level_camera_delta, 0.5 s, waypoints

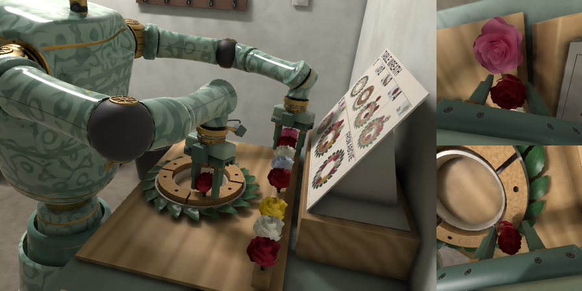R -9 452 707, -7 99 -10, 79 -1 -61, 48. L 222 457 941, -7 99 -10, 79 0 -61, 60. Base. Camera 523, 2 44 90, 100 -5 0

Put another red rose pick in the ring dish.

R500484500500500501522 L500488500500501500471 B500500500
